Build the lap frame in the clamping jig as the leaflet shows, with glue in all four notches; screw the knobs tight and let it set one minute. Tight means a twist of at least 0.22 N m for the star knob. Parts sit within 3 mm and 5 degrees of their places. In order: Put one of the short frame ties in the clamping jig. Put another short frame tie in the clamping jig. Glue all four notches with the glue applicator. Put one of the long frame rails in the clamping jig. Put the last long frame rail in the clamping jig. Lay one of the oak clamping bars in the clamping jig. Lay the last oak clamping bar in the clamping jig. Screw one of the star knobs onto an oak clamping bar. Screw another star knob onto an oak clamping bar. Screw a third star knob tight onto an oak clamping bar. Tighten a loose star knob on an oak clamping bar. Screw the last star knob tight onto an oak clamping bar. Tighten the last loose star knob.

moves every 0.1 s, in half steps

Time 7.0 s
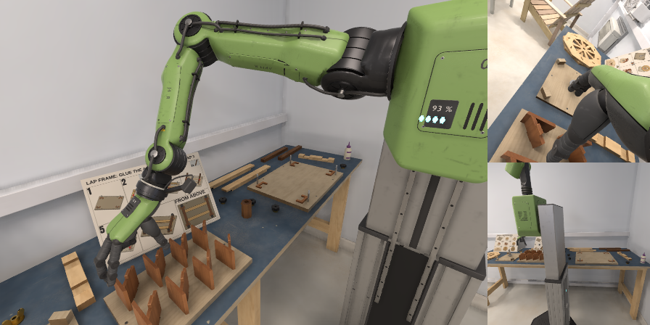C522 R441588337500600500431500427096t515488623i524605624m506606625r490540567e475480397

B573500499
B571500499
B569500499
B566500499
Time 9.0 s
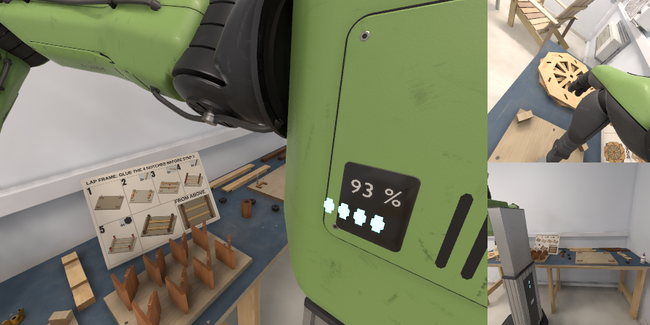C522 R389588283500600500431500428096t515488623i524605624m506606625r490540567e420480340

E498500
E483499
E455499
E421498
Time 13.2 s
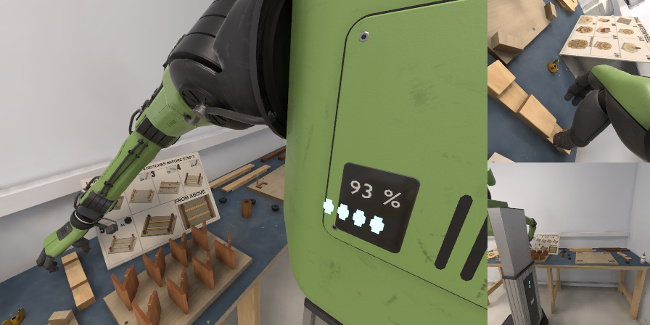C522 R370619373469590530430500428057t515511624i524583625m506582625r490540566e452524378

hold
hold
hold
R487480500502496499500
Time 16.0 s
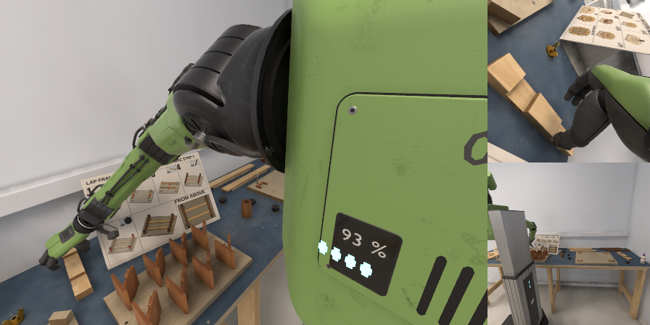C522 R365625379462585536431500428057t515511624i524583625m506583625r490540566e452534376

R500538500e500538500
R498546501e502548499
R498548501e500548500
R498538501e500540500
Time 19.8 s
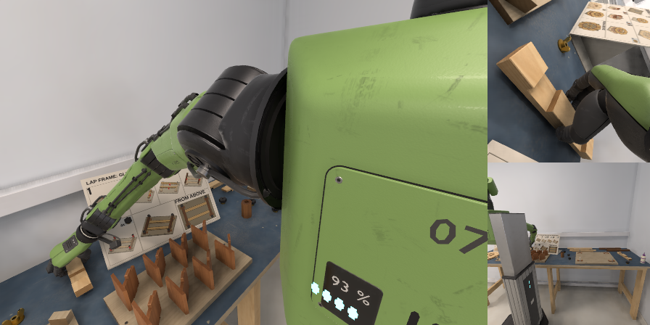C522 R364632379462585537431500428035t515521624i524570626m506571625r490542557e452543376

R504446499r500501499e498446501
R504454499t501517496i499489497m499493498r500501499e500454500
R502468499t502520496i498488497m499491498e504470499
Rt502522495i498487497m499490497
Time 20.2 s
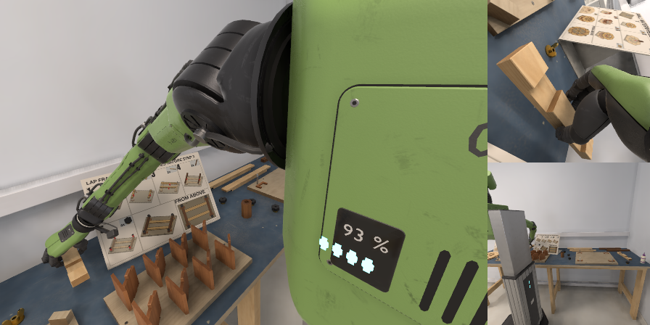C522 R364623379462585537431500428035t515520624i524570626m506570625r490543556e452533376

R500496500m500491497
hold
hold
hold
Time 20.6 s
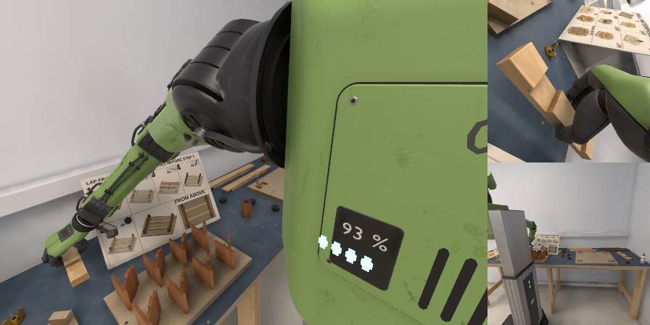C522 R364623379462585537431500428035t515520624i524570626m507570625r490543555e452533376

R486484481499502502500
R471468461497504505500
R461456433498508507500
R462450409500510508500
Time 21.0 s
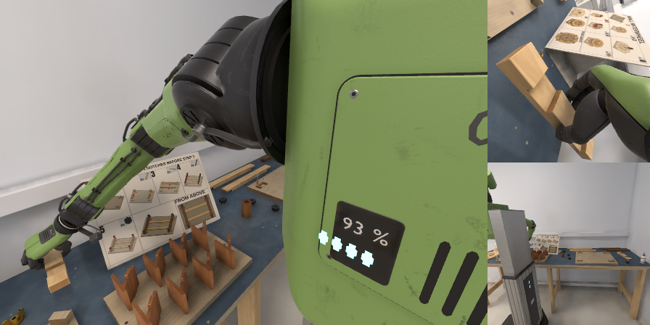C522 R358616369460584538428497431035t515520624i524570626m507570625r490543555e449529375

R469448392502514512500
R479448385500516515500
R489444382497518518500
R498438384495520518500
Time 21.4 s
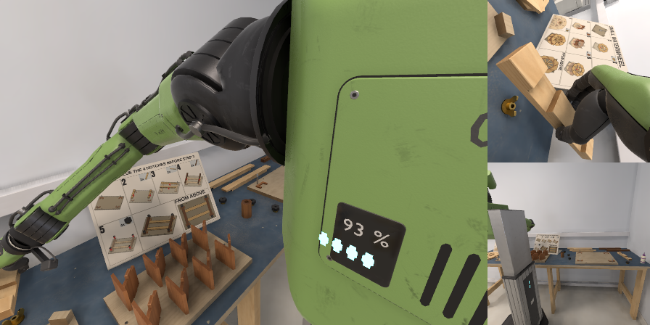C522 R354605345456579542421488440034t515520624i524570626m507570625r490543555e445527373

R514434387494516514500
R529432389495510512500
R545438394502500508500
R555444400510490505500
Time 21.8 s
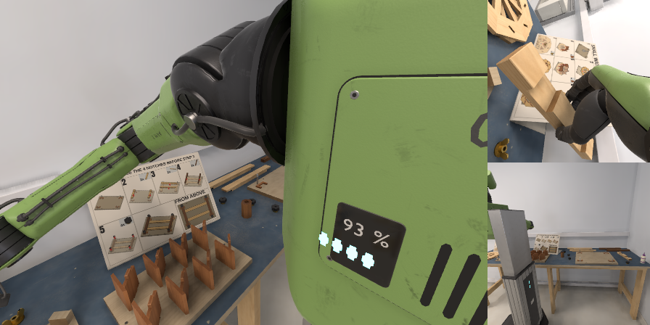C522 R361591322452576544419482444034t515520624i524570626m507570625r490543555e444531371

R544438418514484506500
R529434439515486508500
R513456467511492507500
R503484491503496503500
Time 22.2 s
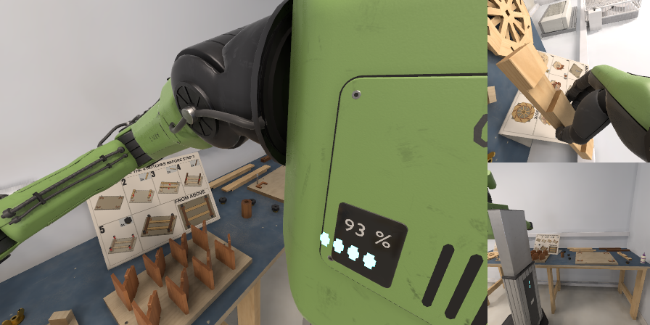C522 R366580311446570546425483436034t515520624i524570626m507570625r490543555e444533369

R500498500
Rt503522495m499491497
hold
hold
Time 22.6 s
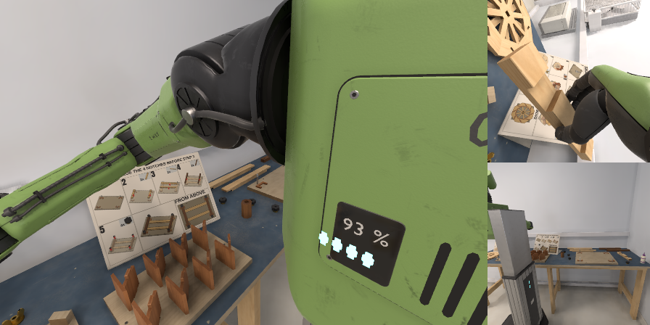C522 R365580311445570545425483436035t516520624i524570626m506570625r490543555e443532369

B499500500
B496500500
B491500500
B485500500
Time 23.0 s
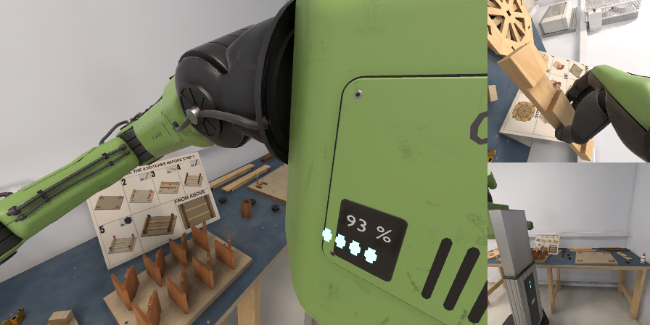C522 R367581313445570546425483436035t516520624i524570626m506570625r490543555e445532370

B480500500
B475500500
B470500500
B465500500
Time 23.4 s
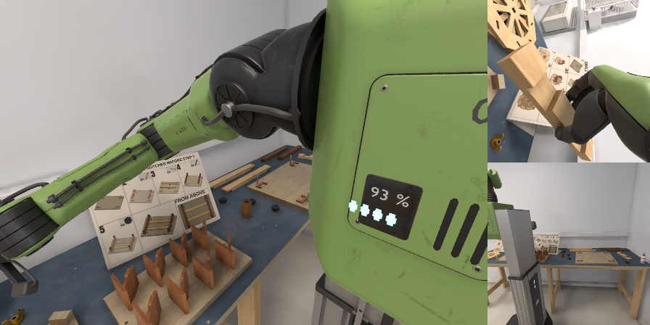C522 R375580321445570546425483436035t516520624i524570626m506570625r490543555e452532378

B461500500
B457500500
B453500500
B448500500
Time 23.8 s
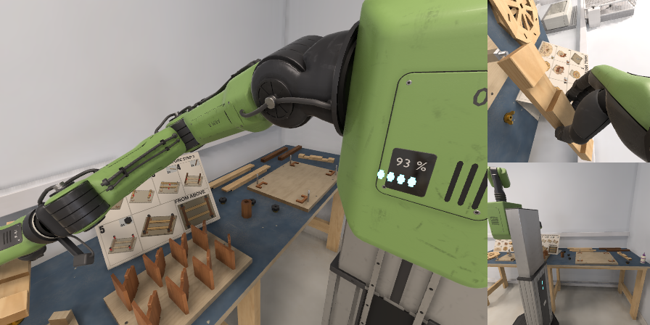C522 R388580334445570546425483436035t516520624i524570626m506570625r490543555e464532391

B444500500
B441500501
B438500501
B436500500
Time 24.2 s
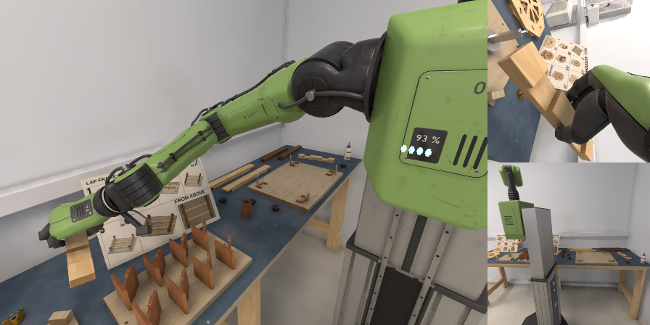C522 R406580353445570545425483436035t516520624i524570626m506570625r490543555e481532408

B433500500
B430500500
B428500500
B426500500
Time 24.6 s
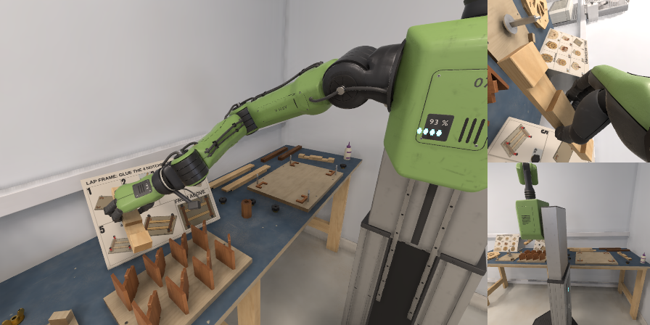C522 R426580374445570545425483436035t516520624i524570626m506570625r490543555e501532430

B425500501
Rt501522494 B425500501
B424500500
B423500500
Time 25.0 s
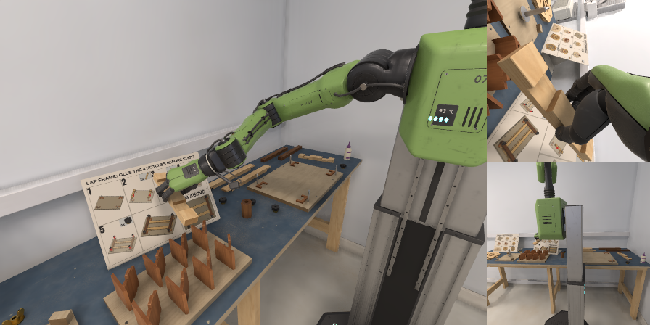C522 R448580397445570545425483436034t515520624i524570626m506570625r490543555e523532453

B423500500
B424500500
B424500500
B425500501
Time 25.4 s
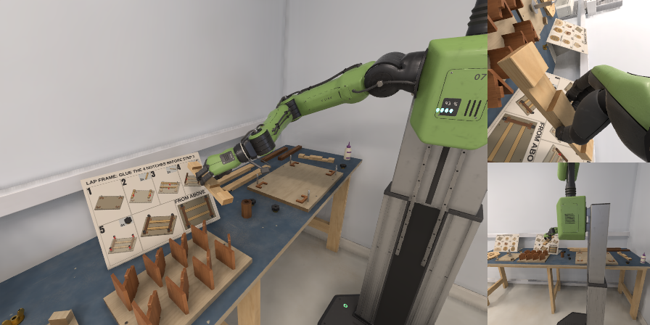C522 R468580418445570545425483436034t515520624i524570626m506570625r490543555e546532476

B427500501
B429500500
B431500500
B433500500
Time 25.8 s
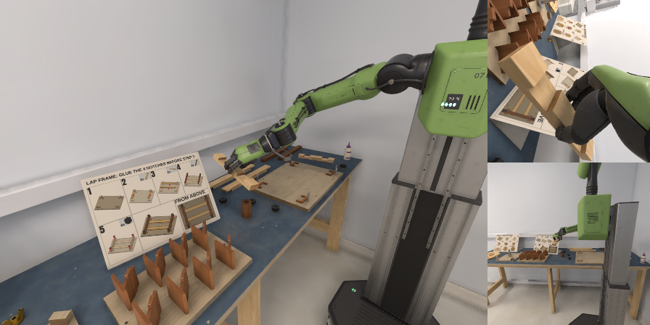C522 R492580443445570545425483436034t515520624i524570626m506570625r490543555e567532498

B436500500
B439500500
B442500500
B446500501
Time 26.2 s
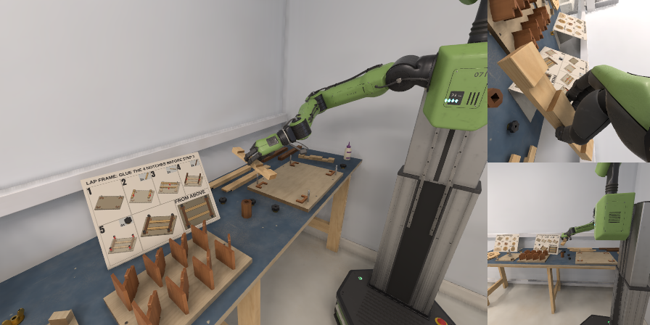C522 R507580459445570545425483436034t515520624i524570626m506570625r490543555e585532517

B450500501
B453500500
B457500500
B462500500
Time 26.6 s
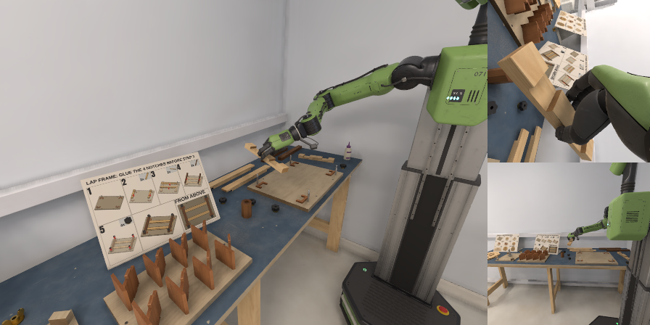C522 R521580474445570545425483436034t515520624i524570626m506570625r490543555e599532532

B467500500
B472500500
B477500500
B481500500
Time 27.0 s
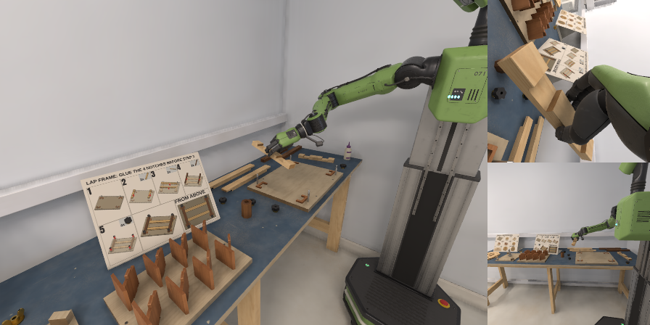C522 R531580483445570545426483435034t515520624i524570626m506570625r490543555e607532541

B486500500
B491500500
hold
hold
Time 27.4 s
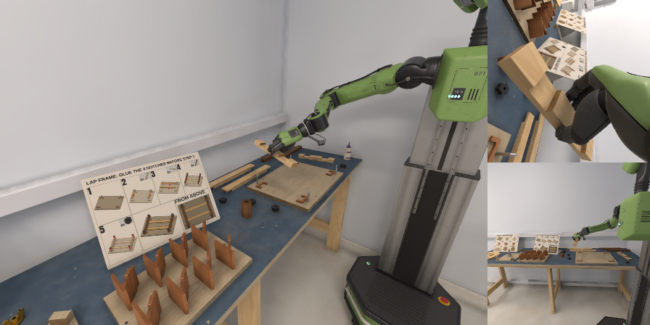C522 R533580486445570545426483435034t515520624i524570626m506570625r490543555e610532544

hold
R510522499496500495500
R520548504493500490500
R528574508493498485500
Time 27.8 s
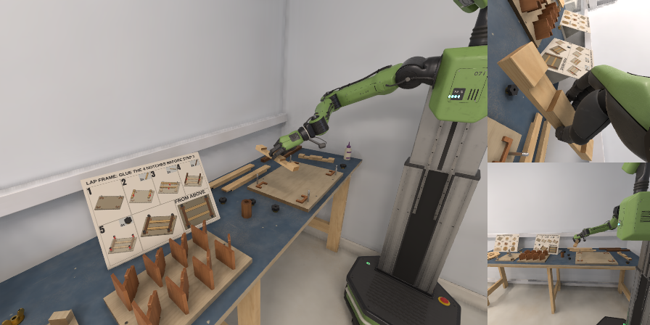C522 R535585486447573543425484436034t515520624i524570626m506570625r490543555e612534544

R526594511495492483500
R520610513495482483500
R513616517493478485500
R514606519493478490500
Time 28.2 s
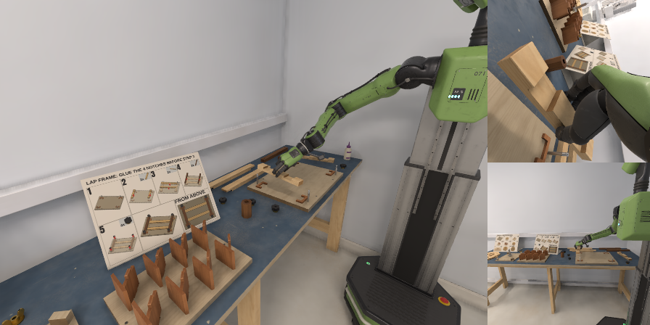C522 R539608488452580535431490429034t515520624i524570626m506570625r490543555e620545544

R513586517494480493500
R509548510495488497500
R505516503498496499500
hold
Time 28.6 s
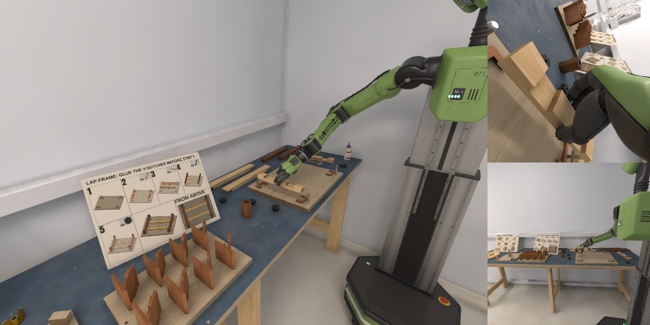C522 R541620490452583528437489423034t515520624i524570626m506570625r490543555e625550544

hold
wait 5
R501502502
R501516502e498516501
R502530499e498532501
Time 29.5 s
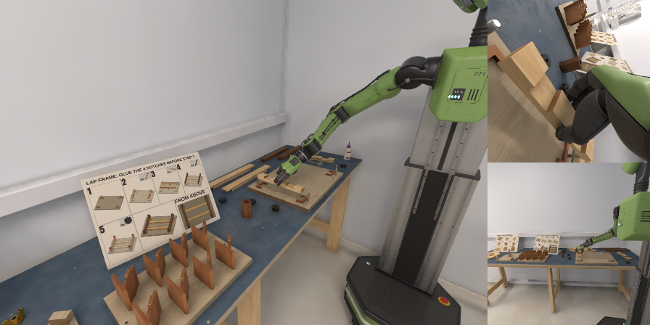C522 R541621490452583528437489423034t515520624i524570626m506570625r490543555e625551544

R502536499e498538501
R500528500e498528501
R500514500e498516501
hold
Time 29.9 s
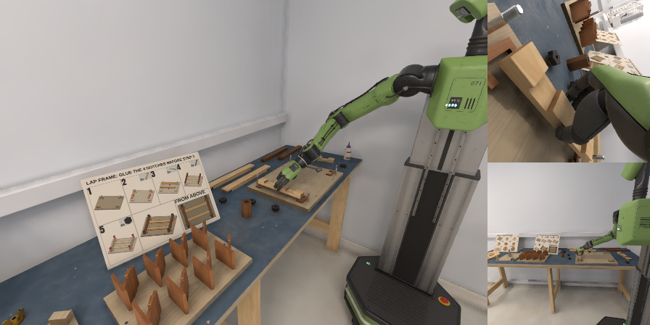C522 R541627490452583528437489423034t515520624i524570626m506570625r490543555e625557544

hold
hold
hold
hold
R500504500
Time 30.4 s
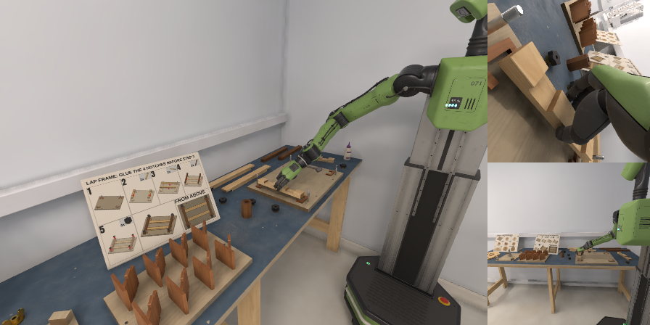C522 R541627490452583528437489423034t515520624i524570626m506570625r490543555e625557544

R502508499e500510500
R502508499
hold
hold
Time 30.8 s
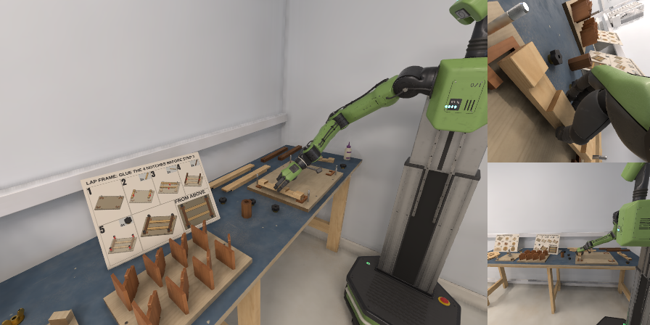C522 R541628490452583528437489423034t515520624i524570626m506570625r490543555e625559544

hold
R500498500
R499498502498500501500
R499502502
R500506500
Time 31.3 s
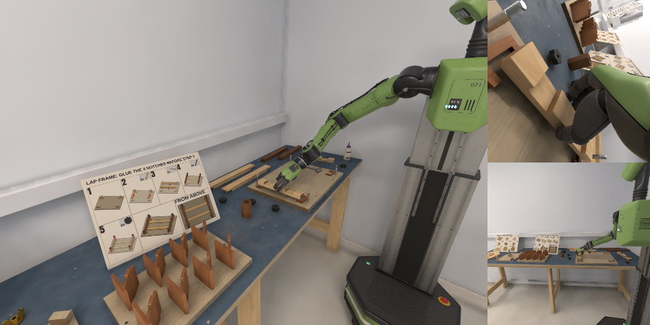C522 R541628491452583527437489423034t515520624i524570626m506570625r490543555e625558544

R505506494500500500500t500522495m500491497
R508504493
R509502495
R506502498502500499500
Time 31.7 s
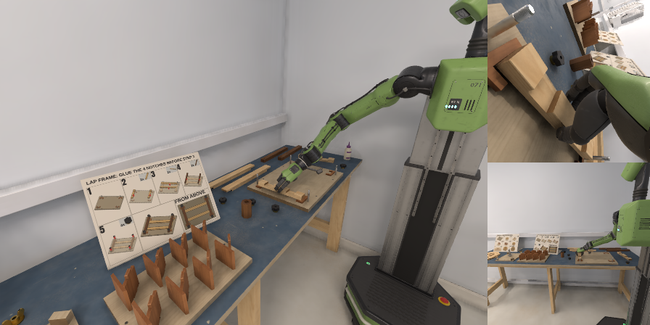C522 R542629490452584527437489423034t514520624i524569626m506570625r490543555e626560544

R505502503
R505502503
R506500505t503522495
R508500506502500499500
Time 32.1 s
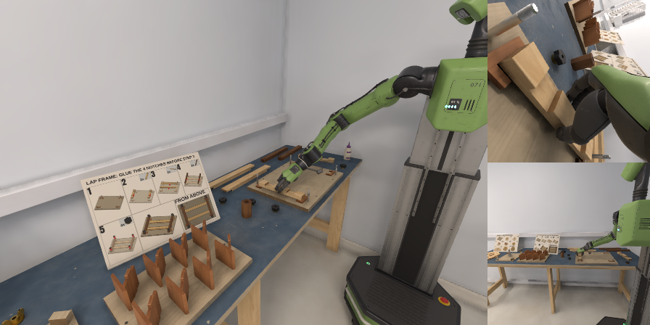C522 R542630490453584528437490423034t515520624i523570626m506570625r490543555e626560544

R508500506
R505500503
R502502501500500500500
R502502501498502499500
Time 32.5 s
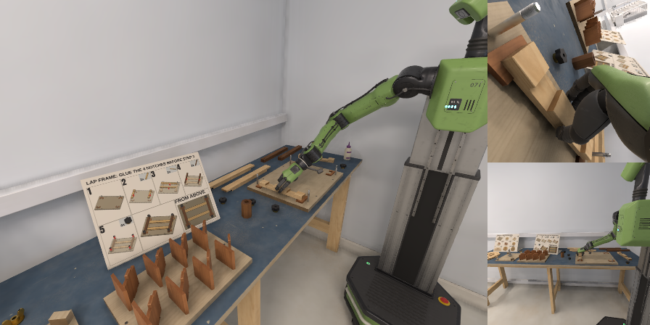C522 R543630491453584529437491423034t515521624i524570626m506570625r490543555e626559544

R500502500500508500500
R495502497504516499500
R494502495506522498500
R494500495506520498500
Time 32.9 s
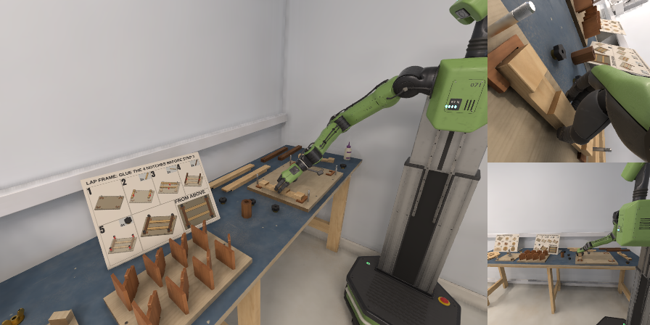C522 R542631491457584534429493430034t513521624i524569626m507571625r490543555e626563541

R498498499504514499500
R498498501t507522495
hold
Rt509522495
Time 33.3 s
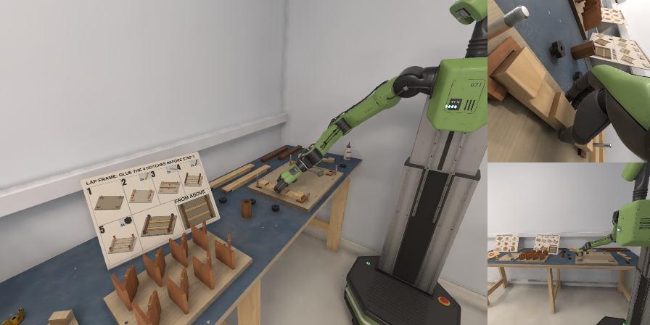C522 R542631491460584538426495433034t511520624i524568626m507571625r490543555e627565539

hold
R498500501500500500500
R500502500501496502500
R500502500t509523495
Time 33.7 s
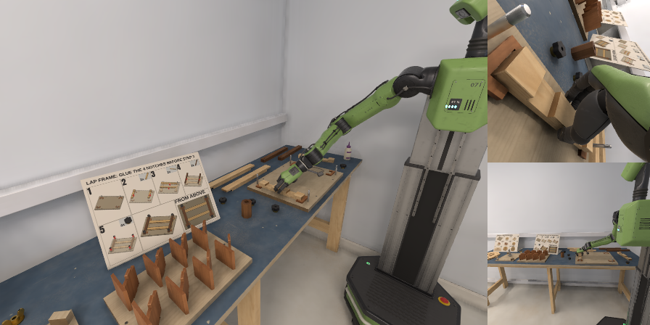C522 R542631491460584537427494432034t512520624i524568626m507571625r490543555e627565540

R499504498500500500500
R499508498
R498508499500500500500t509523494m499490496
R498508501
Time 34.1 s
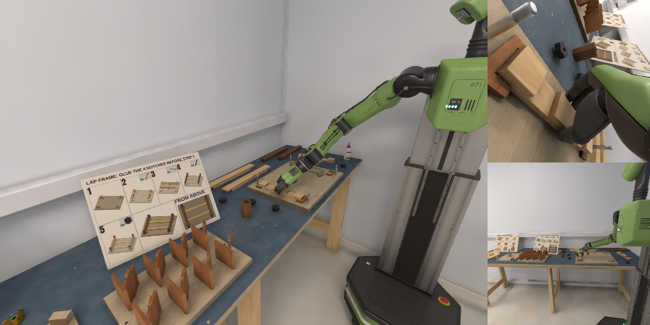C522 R542632491458583536428494431034t513520624i524568626m507571625r490543555e627566539

hold
Rt511523494
hold
Rt508518497i499492498m499493498
R498506501t502506499i500497499m500498499
R498504501t499499500i500501500m500501500
R498502501t500498500i500502500m500502500
R498502501500500500500t500498500i500504500m500503500
R498500501t501497500i500505500m500504500
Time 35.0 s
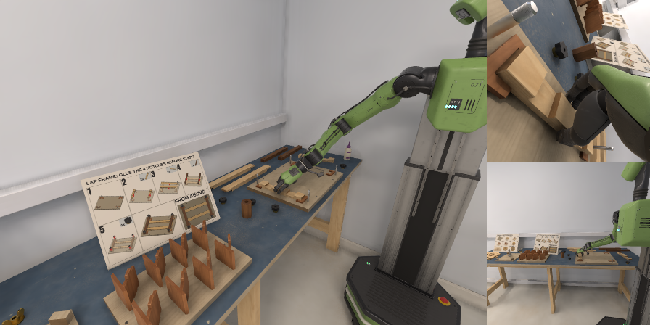C522 R542632490458583536428494431040t512516624i523569625m506573625r490543555e627566539

Rt502493500i500514501m500507501r500498504
R500498500t502496500i501514500m500506501r500499505
Rm500505500r500500506
Rt501501500i501502500m500502500r500499506
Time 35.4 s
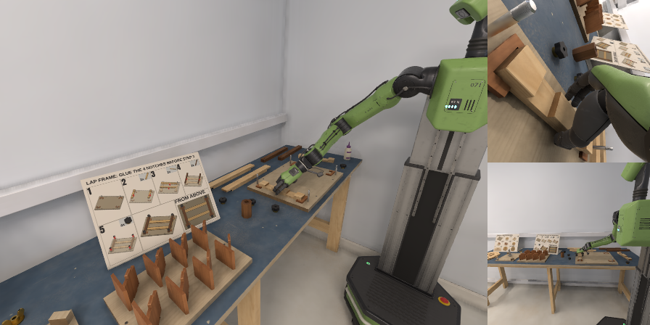C522 R542632491458583536428494431055t514512624i524584625m506580625r490542561e627565539

Ri500497500
Rr500499503
R500490500e500490500
R500472500e500474500
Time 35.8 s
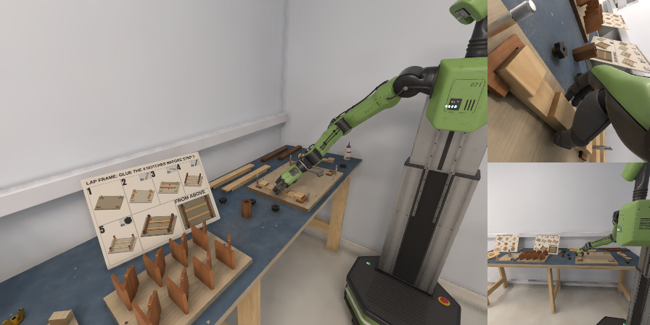C522 R542631491459583536428494431053t515512624i524581625m506581625r490541565e627565540

R500458500r500500501e500460500
R500454500e500456500
R500460500e499460498
R500474500e499474498
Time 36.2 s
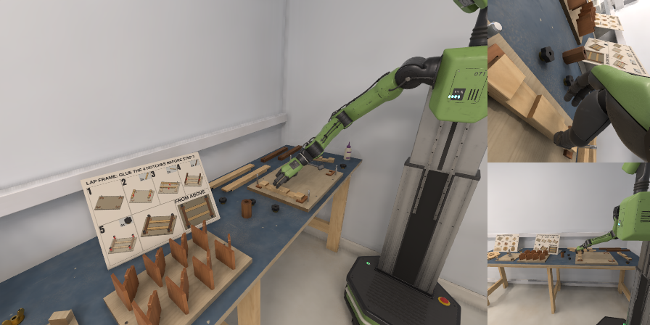C522 R542622491458583536428494431053t515512624i524581625m506581625r490541566e627556540

hold
hold
hold
hold
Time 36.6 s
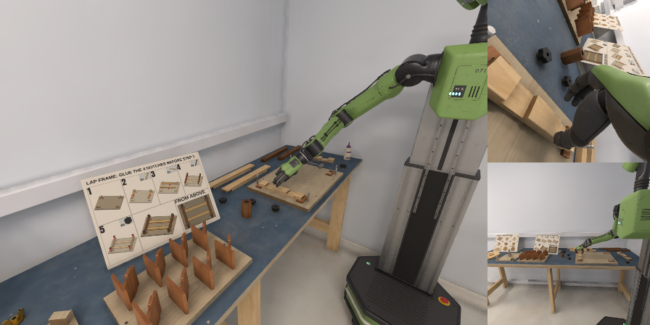C522 R542621491458583536428494431053t515512624i524581625m506581625r490541566e627554539

R502494506501490502500t500498500i500502500m500502500
R504490513504476505500
R507490523504462505500
R508490527503454503500
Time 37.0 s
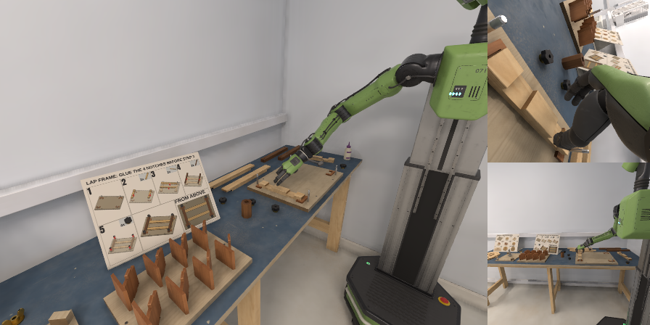C522 R542619493451582531440494420057t515511624i524583625m506582625r490541566e625547545

R511492530502450499500
R514494527501448496500
R517496528500448494500
R519496530500450494500
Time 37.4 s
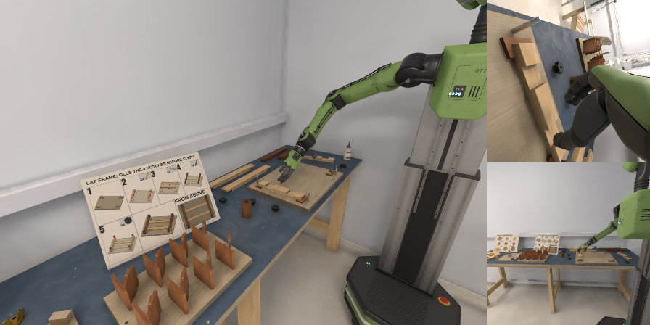C522 R544618498444582512473495404057t515511624i524583625m506583625r490541566e620532551

R522494531498450494500
R525492534496452495500
R530488537496452495500
R536482537498450494500
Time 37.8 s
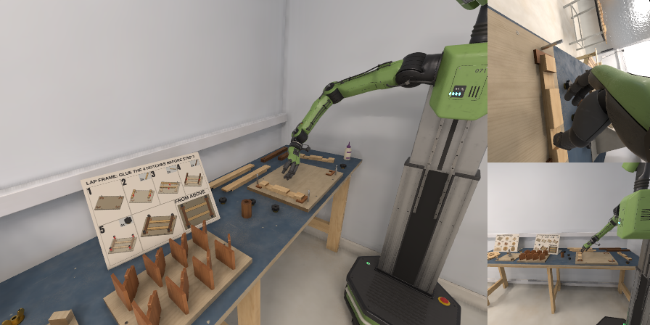C522 R550617505447584490509494401057t515511624i524583625m506583625r490541566e616523552

R538480537498454494500
R536480531498460494500
R522486518499476496500
R508494506
